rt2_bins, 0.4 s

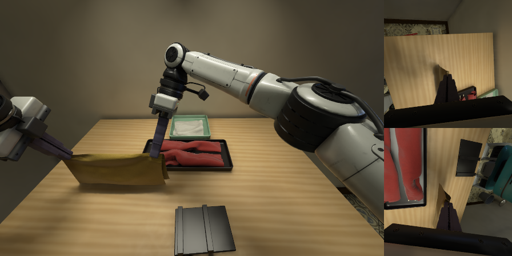R 468 106 155, -35 29 -89, -93 -1 37, 2. L 461 361 153, 38 1 -92, 92 1 38, 2. Base. Head 0 34. Camera 158 0 452, 82 0 -57, 0 -100 0

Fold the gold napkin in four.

0 130 128 135 129 141 128 255 130 128 134 128 120 128 255 128 128 128 128 128
